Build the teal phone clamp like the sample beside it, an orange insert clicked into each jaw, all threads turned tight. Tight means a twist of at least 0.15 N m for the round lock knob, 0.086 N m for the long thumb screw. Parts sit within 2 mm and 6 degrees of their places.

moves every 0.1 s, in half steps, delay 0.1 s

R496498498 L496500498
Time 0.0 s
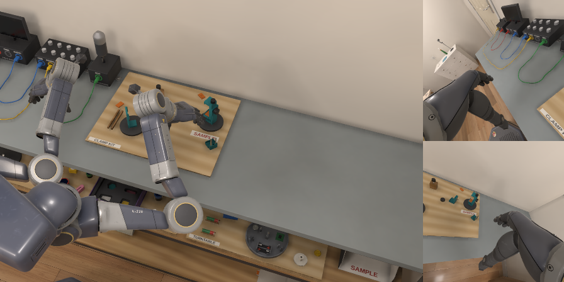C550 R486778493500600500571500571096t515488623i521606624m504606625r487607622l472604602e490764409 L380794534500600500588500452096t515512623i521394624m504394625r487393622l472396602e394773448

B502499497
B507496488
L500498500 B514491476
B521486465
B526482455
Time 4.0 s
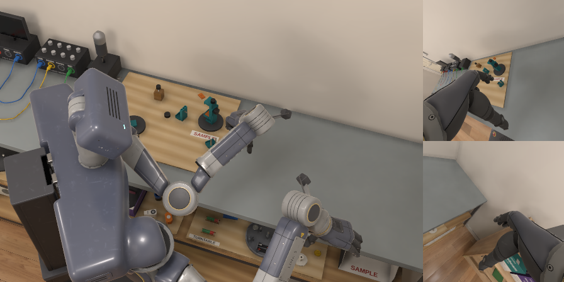C550 R586778397500600500600500503096t515488623i521606624m504606625r487607622l472604602e532764333 L536794500500600500531500405096t515512623i523394624m506394625r490460569l479462562e488773427

L505486526502498492500r500500499e513506519
L508480538504498490500e519512531
L508476550505498488500e522514539
L509470560507498486500e524516547
L509464568509500484500e527518557
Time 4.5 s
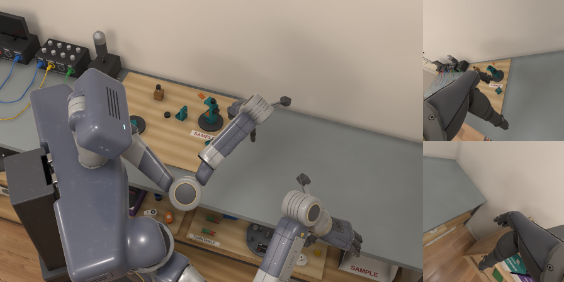C550 R586777397500600500600500503096t515488623i521606624m504606625r487607622l472604602e532764333 L539789510508600504532501405096t515512623i523394624m506394625r490460566l479461560e492775433

L507456576511502481500e527520565
L506452582513502481500e525520573
L502448584515502483500e522522581
L500444586519504485500e516526589
L496444586523508487500e508530594
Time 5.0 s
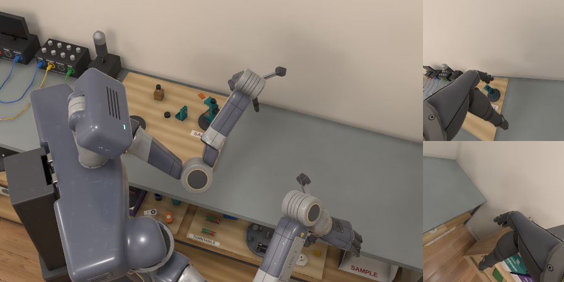C550 R586778397500600501600500503096t515488623i521606624m504606625r487607622l472604602e532764333 L543776532524596516531508405096t515512623i523394624m506394625r490460566l479461560e499780452

L494446584524510489500e500530596
L491450578524512493500e490530601
L489456573526514499500e480530601
L489466567526516503500e472528599
L489478561524518507500e464528598
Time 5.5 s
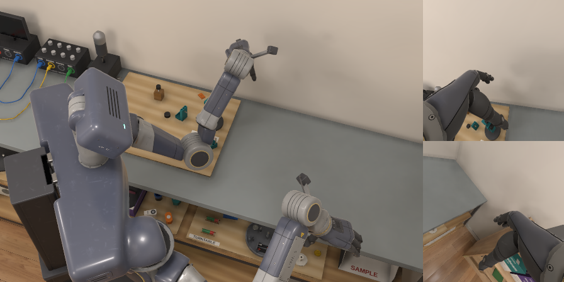C550 R586777397500600500600500503096t515488623i521606624m504606625r487607622l472604602e531764333 L542762555532588534521529407096t515512623i523394624m506394625r490460566l479461560e498788479

L488490555521520513500e456526594
L488502547519520517500e448524588
R498498500 L486516541515520519500e441524581
L486530535511520522500e437524571
L485542531509520524500e435520561
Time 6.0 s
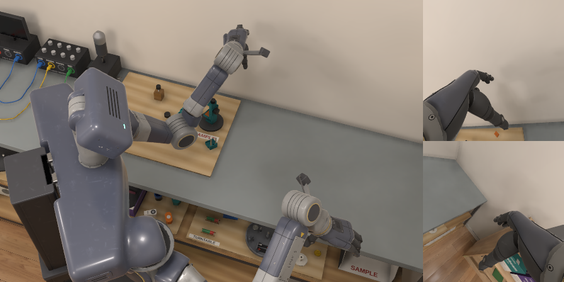C550 R586778398500600500600500503096t515488623i521606624m504606625r487607622l472604602e532764333 L539762569525586544498547412096t515512623i523394624m506394625r490460566l479461560e485795505

L483554527505520524500e432520553
L479560521499520524500e434518545
L477562515497518522500e438514537
L476564511495516520500e441512529
L476564507493514520500e445510524
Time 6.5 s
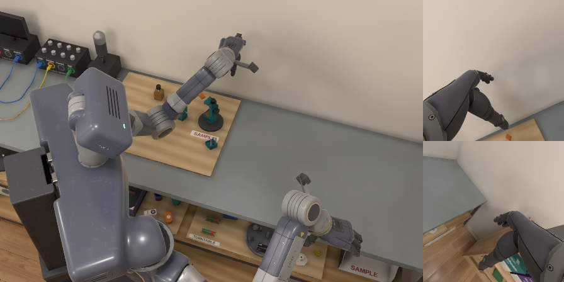C550 R586777398500600500600500503096t515488623i521606624m504606625r487607622l472604602e532764333 L534779575513590543471544415096t515512623i523394624m506394625r490460566l479461560e467800519

L476560503493512518500e453508518
L478554499493512514500e458508512
L480546497493510512500e466506509
L482536499494506510500e474504507
L486526499494504506500e482502505
